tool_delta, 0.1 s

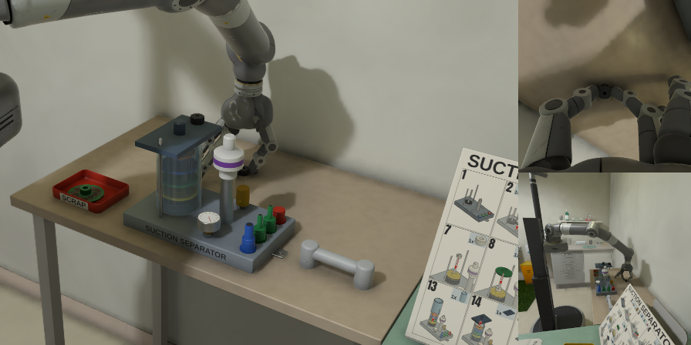R 12 758 1457, 0 100 0, -96 0 -28, 20, tips 0 -23 175, 30 111 168, 0 21 178, -30 111 168. Base. Camera 782, 3 47 88, 100 -6 0

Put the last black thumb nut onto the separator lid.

R500500499500500500485t500507498i500492505m500489496r500492505 B500500500
